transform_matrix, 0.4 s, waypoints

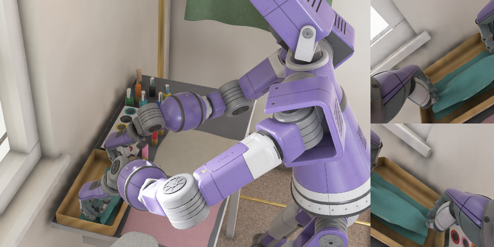R 550 13 42, -2 0 -100, 100 0 -2, 0, tips 15 34 124, 21 49 125, 4 47 126, -13 47 121. L 542 212 41, -2 0 -100, -100 0 2, 0, tips 18 -37 124, 22 -50 126, 4 -45 124, -13 -47 122. Base. Camera 63 1243 1281, 17 -76 -63, -97 -25 4
right matrix: 0.002 1.000 -0.016 0.550 1.000 -0.002 0.002 0.013 0.002 -0.016 -1.000 0.042; gripper: 0.000; thumb: 0.015 0.034 0.124; index: 0.021 0.049 0.125; middle: 0.004 0.047 0.126; ring: -0.013 0.047 0.121
left matrix: -0.002 -1.000 -0.018 0.542 -1.000 0.002 -0.002 0.212 0.002 0.018 -1.000 0.041; gripper: 0.000; thumb: 0.018 -0.037 0.124; index: 0.022 -0.050 0.126; middle: 0.004 -0.045 0.124; ring: -0.013 -0.047 0.122
base: 0.000 0.000 0.000

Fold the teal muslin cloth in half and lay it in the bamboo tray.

right matrix: 0.001 0.992 0.129 0.542 1.000 -0.001 0.002 0.012 0.003 0.129 -0.992 0.099; thumb: 0.017 0.047 0.120; index: 0.020 0.040 0.121; middle: 0.004 0.042 0.123
left matrix: -0.001 -0.992 0.123 0.538 -1.000 0.001 0.002 0.211 -0.002 -0.123 -0.992 0.098; thumb: 0.017 -0.049 0.119; index: 0.020 -0.041 0.122; middle: 0.005 -0.042 0.123
